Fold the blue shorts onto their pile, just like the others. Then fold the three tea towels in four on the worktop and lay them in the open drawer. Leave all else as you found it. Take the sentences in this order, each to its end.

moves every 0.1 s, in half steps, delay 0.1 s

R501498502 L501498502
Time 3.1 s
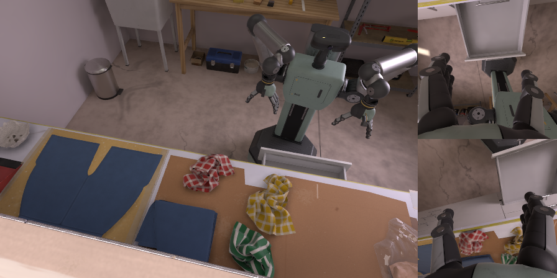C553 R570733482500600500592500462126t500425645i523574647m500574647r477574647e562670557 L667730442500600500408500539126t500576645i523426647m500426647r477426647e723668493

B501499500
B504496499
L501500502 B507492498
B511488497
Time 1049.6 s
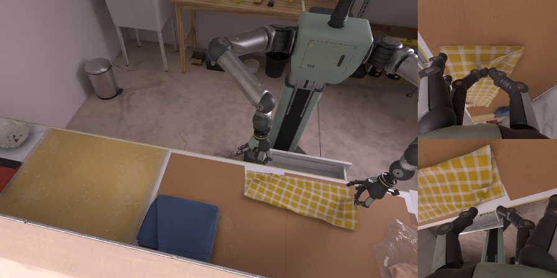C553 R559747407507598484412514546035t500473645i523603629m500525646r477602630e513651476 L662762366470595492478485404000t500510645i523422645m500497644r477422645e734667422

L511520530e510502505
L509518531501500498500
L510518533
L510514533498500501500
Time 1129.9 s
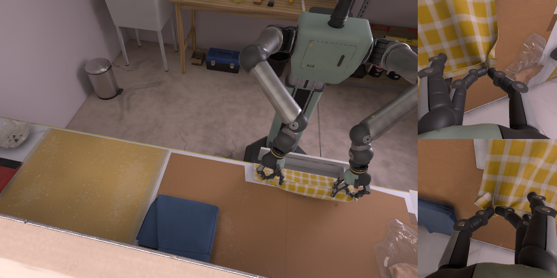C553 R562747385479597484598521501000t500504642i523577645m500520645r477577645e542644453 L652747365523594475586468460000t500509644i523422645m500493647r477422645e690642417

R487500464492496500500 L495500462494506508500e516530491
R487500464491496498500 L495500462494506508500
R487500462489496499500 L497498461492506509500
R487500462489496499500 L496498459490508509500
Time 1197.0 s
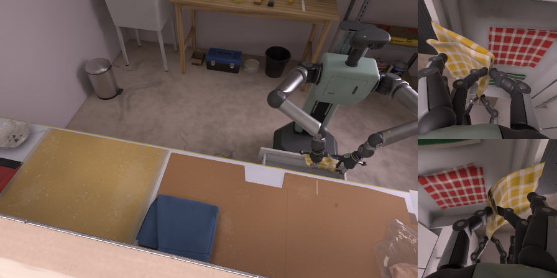C553 R665837457525597500522494597000t500501643i523577645m500519646r477587641e593743503 L695836450477597510478505403000t500512643i523423645m500495647r477414642e779736460

hold
hold
hold
L502498499
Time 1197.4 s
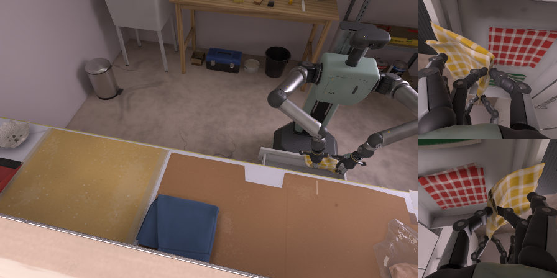C553 R665837457525597500522494597000t500501643i523577645m500519646r477587641e593742503 L695837450477597510478505403000t500512643i523423645m500495647r477414642e778735460

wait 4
R498498501
R497502497498500501500 L501502496
R496506493496500501500 L501508489498500501500
R494514485 L499514484496500499500
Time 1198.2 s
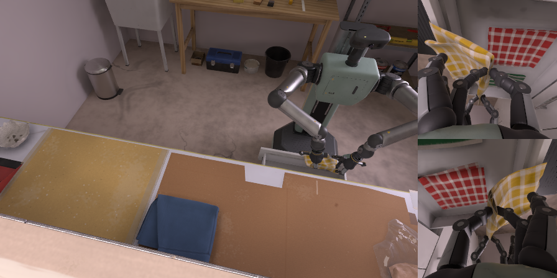C553 R665838456525597499522496597000t500501643i523577645m500519646r477587641e594743503 L695838449477597510478505403000t500512643i523423645m500495647r477414642e778736460

R492518479496498501500 L498518478494500500500
R490524474494500502500 L496524472494500502500
R490528467492500502500 L496528466492498502500
R490530465492500502500 L496528464492498502500
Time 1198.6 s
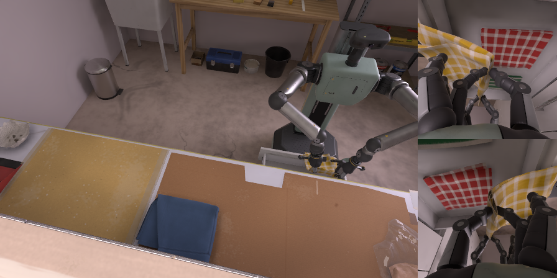C553 R664843449524597495522499598000t500501643i523577645m500519646r477587641e596746501 L694843443476597506478501402000t500512643i523423645m500495647r477414642e775739459

R488530466493500504500 L494528464492500502500
R490528465492500502500 L495528462492500500500
R490528465492500502500 L495530462492500500500
R488530466492500502500 L494528464492500502500
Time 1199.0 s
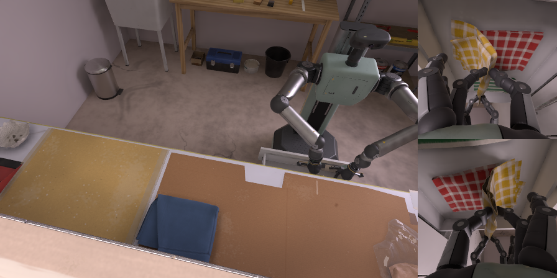C553 R662849442523597491522504598000t500501643i523577645m500519646r477587641e598749499 L692849436476597502478496403000t500512643i523423645m500495647r477414642e773742458

R489528464494500502500 L495528462494498502500
R489526464494500502500 L495528462494498502500
R487528464494500502500 L495526462494500502500
R487528464494500502500 L495528462494500500500
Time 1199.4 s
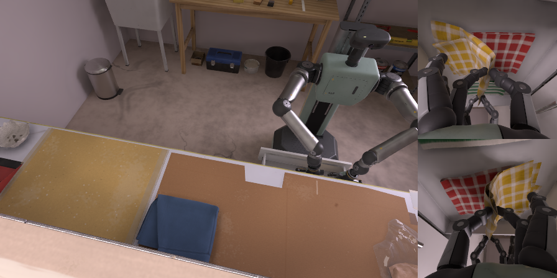C553 R660855434522597487521508597000t500501643i523577645m500519646r477587641e601753497 L690856427474597498478492403000t500512643i523423645m500495647r477414642e769747457

R487528464494500502500 L495528462494498500500
R487528464494500502500 L495528462494498502500
R487528464 L495526462494500502500
R491524469496500501500 L496524466494500502500
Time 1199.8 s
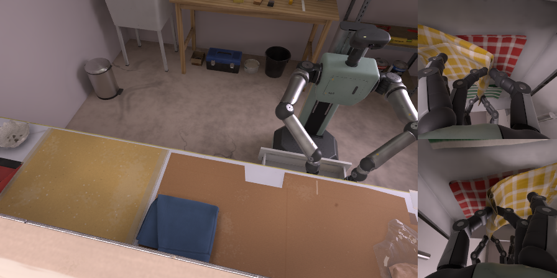C553 R658863425522596484521512597000t500501643i523577645m500519646r477587641e607759493 L688863418474596494478488403000t500512643i523423645m500495647r477414642e762754457

R490518474 L498518471
R492514481496502501500 L500514479
R492510488 L500508485
R494504495499500502500 L502502491498498499500
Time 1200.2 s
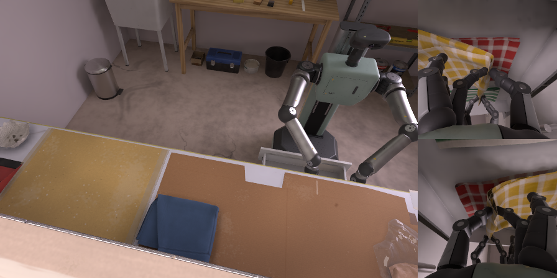C553 R657866420521596482522514597000t500501643i523577645m500519646r477587641e610761492 L687866414473596493478487403000t500512643i523423645m500495647r477414642e759757457

hold
hold
hold
L504498499
R496500499 L503500497498500501500
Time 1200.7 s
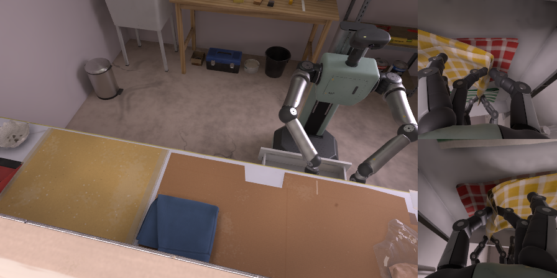C553 R657867420521596481521514597000t500501643i523577645m500519646r477587641e611761492 L687867413474596493478487403000t500512643i523423645m500495647r477414642e758757457

R494504493 L502504493
R493508490498500501500 L502510487
R492512488 L499512484498498501500
R492514486498500501500 L499512482496498501500
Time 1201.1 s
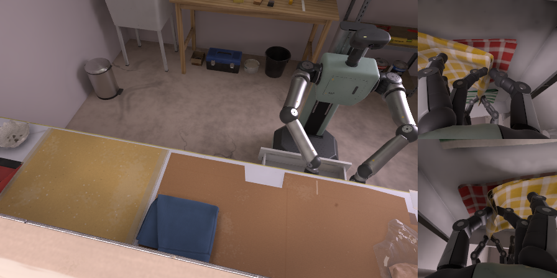C553 R657868418521596481521515597000t500501643i523577645m500519646r477587641e612762491 L687869411473596492478486403000t500512643i523423645m500495647r477414642e757759458

R494514485496500501500 L501514481496500501500
R494514485 L502514485496500501500
R493512490496500501500 L500510487
R494506493 L501506489496498499500
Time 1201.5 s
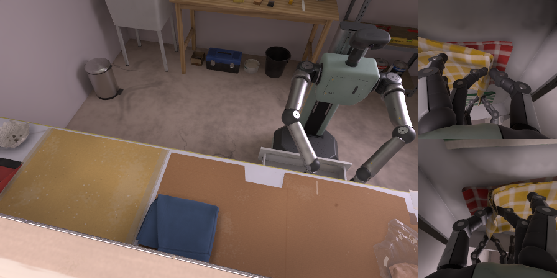C553 R656872414521596479521516596000t500501643i523577645m500519646r477587641e615765491 L686872407472596490478484404000t500512643i523423645m500495647r477414642e754762458

hold
R496498501
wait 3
Rt500515490i500503499m500469485r500504497 L504496499500500500500t500483492i500497499m500532479r500498499
Rt500500497i500511495m500482493 Lt500494497i500488494m500514491r500493495
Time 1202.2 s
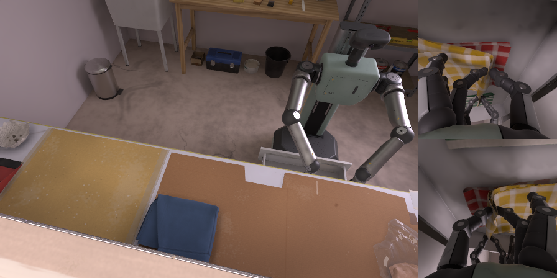C553 R656873413521595478521517596000t500501643i523577645m500519646r477587641e616766490 L685873406473596489478483404000t500512643i523423645m500495647r477414642e753763458

Rt500482501i500520488m500497499r500511492 Lt500507501i500485492m500492498r500486489
Rt500476502i500518488m500504501 L504498501t500512502i500482489m500483500
Rt500476502i500513491m500507502 Lt500513502i500484489m500481500r500489491
Rt500486501i500509493m500506502 Lt500508501m500487501
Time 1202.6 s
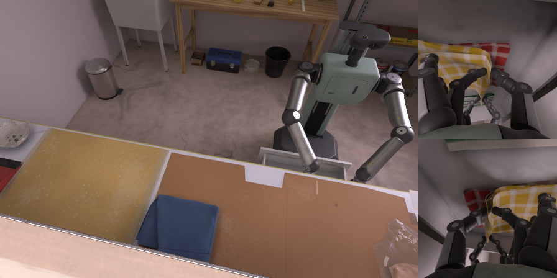C553 R655873413520596478521517596010t500489644i523594636m500516645r477593637e616766491 L686873406473596489478483404010t500516644i523408637m500489645r477406637e753763458

Rt500494500r500504496 Lm500496500
Rt500499500r500504496 Lt500501500r500494495
hold
Rr500506495
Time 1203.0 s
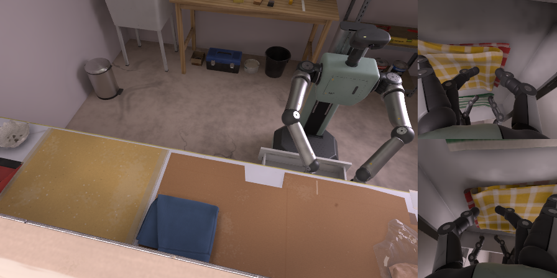C553 R655873413520595478521517596028t500476645i523602630m500522647r477597634e616766491 L686873406473596489478483404029t500524645i523399630m500477646r477402633e753763458

Rr500506495
hold
hold
hold
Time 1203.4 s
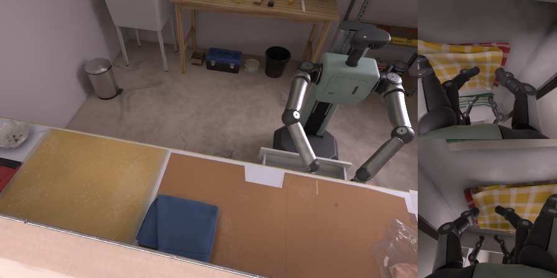C553 R655873413520595478521517596028t500476645i523602630m500522647r477602630e616766491 L686873406473596489478483404029t500524645i523399630m500478646r477397629e753763458

hold
hold
R501490502 L501488502t500504500m500496500
R501478502 L501478502t500506500m500494500
R499468504 L501468504t500505500e503478497
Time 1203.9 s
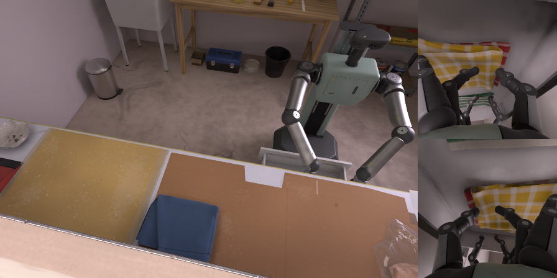C553 R655871413520595478521517596028t500476645i523602630m500522647r477603629e616766491 L686871406473596489478483404032t500525645i523399630m500476646r477397629e754762458

R503462510e490474501 L501462510e507470496
R501454516e482468501 L505454515
R499450525e472466510 L507448523
R497446538 L508444535
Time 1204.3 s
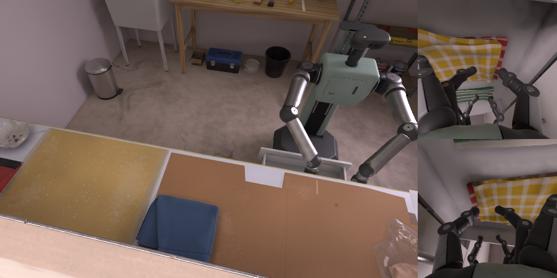C553 R655861417520595478521518596028t500476645i523602630m500522647r477603629e609758492 L687861409473596489478482404040t500529645i523399630m500472646r477397629e759753457

R495446547 L509446543500498500500
R491456546502500499500 L509460543502488499500
R488468539504500499500 L509476537506478498500
R487474533506500498500 L510486533508474498500
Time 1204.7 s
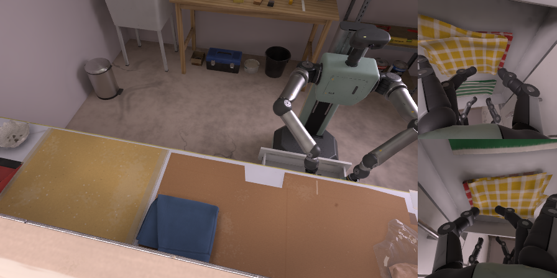C553 R653852426520596479521517596028t500476645i523602630m500522647r477603629e600751497 L689853418474596488487484402040t500529645i523399630m500472646r477397629e766747457

R484476532506500500500 L509488531508472498500
R483478528506500500500 L508488529506472498500
R483480528506500498500 L508488529505470496500
R483484528506500498500 L507490525505470496500
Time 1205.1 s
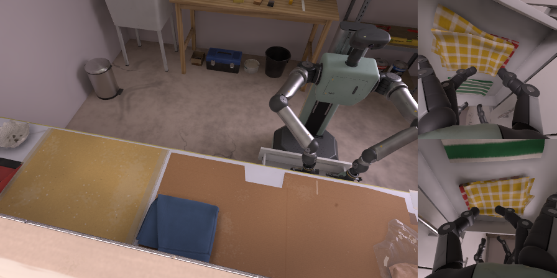C553 R650848431521596483521513597028t500476645i523602630m500522647r477603629e596748500 L690851423478597487506488401040t500529645i523399630m500472646r477397629e768746457

R485486525506500498500 L507492523505472496500
R486486523 L509494524508472498500
R487488520504500499500 L507494523506472498500
R490490522506500500500 L506496521505470496500e494500500
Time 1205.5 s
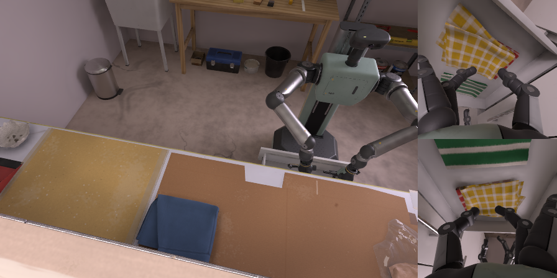C553 R646845437522597486522510597028t500476645i523602630m500522647r477603629e592746504 L692849428483598487527493404040t500529645i523399630m500472646r477397629e769746457

R490490522 L504498522505470496500e489502499
R491490519502500501500 L504498522506472498500e487502500
R493492519502500501500 L504500522506472498500e489504499
R494494521504500501500 L506500521506470498500
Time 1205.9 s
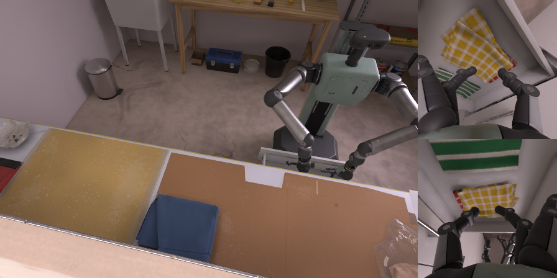C553 R644843441521597488521507597028t500476645i523602630m500522647r477603629e589745506 L693849433488598488548495412040t500529645i523399630m500472646r477397629e768746457

R495492518502500501500 L504500520506472498500
R493496519502500501500 L504502522505472496500
R493492519502500501500 L502500520505472496500
R495492518502500501500 L501500518506472498500
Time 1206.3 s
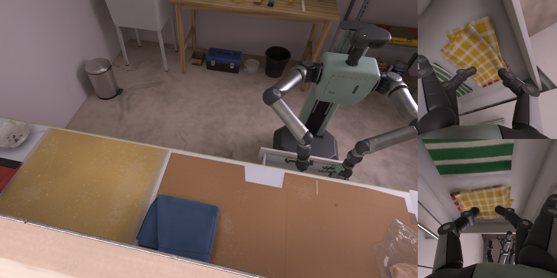C553 R642842445521597491522505598028t500476645i523602630m500522647r477603629e588743508 L694850437492599490566498425040t500529645i523399630m500472646r477397629e766748457

R496494516502500501500 L503502518506470498500
R496494516503500503500 L503504518506470498500
R496494516 L503504518506470498500
R498494513502500501500 L501504518506472498500
